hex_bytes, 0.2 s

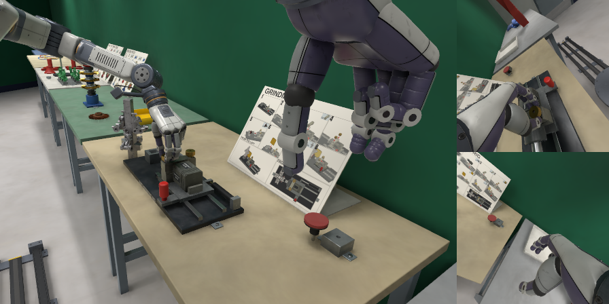R 95 99 252, 0 100 0, 87 0 49, 71, tips 15 4 124, 23 90 126, 6 90 125, -10 41 66, -22 39 59. L -161 347 799, 0 100 0, -68 0 73, 20, tips 16 -30 124, 24 -64 125, 7 -65 125, -10 -42 57, -21 -41 52. Base. Camera 466, 1 38 92, 100 -4 0

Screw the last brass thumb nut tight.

80080080080080080042A8008008008008008008008008008008008008008008008008008007FB7FBC8BF2380081680D8027F28078008008008008008007FB7F37F5800800800
